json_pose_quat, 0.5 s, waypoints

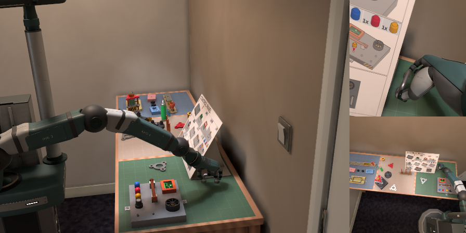R -64 779 26, -35 13 -93, 34 94 0, 42, tips 15 9 124, 16 87 125, 7 45 63. Base. Camera 1293 335 867, -91 20 -36, 23 97 -4
{"arm": {"position": [-0.064, 0.779, 0.026], "rotation": [0.188, -0.167, -0.967, -0.033], "gripper": 0.042, "thumb": [0.015, 0.009, 0.124], "index": [0.016, 0.087, 0.125], "middle": [0.007, 0.045, 0.063]}, "base": [0.000, 0.000, 0.000]}

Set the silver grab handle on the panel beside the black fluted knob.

{"arm": {"position": [-0.063, 0.738, 0.097], "rotation": [0.188, -0.168, -0.967, -0.033], "gripper": 0.026, "thumb": [0.016, 0.025, 0.123], "index": [0.017, 0.070, 0.124]}}
